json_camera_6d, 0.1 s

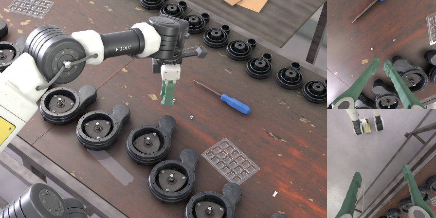R -161 352 1065, -3 64 77, -12 -76 64, 124. L 10 -34 1564, -4 65 76, 12 76 -64, 15. Camera 1241, 3 -64 -77
{"right": {"position": [-0.161, 0.352, 1.065], "rotation": [-0.993, 0.073, -0.097, -0.118, -0.763, 0.635], "gripper": 0.124}, "left": {"position": [0.010, -0.034, 1.564], "rotation": [0.992, -0.068, 0.109, 0.123, 0.756, -0.643], "gripper": 0.015}}

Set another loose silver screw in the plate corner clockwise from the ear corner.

{"right": {"position": [-0.161, 0.351, 1.065], "rotation": [-0.993, 0.072, -0.098, -0.118, -0.763, 0.635], "gripper": 0.124}, "left": {"position": [0.017, -0.042, 1.600], "rotation": [0.999, -0.015, 0.052, 0.044, 0.764, -0.644], "gripper": 0.015}}
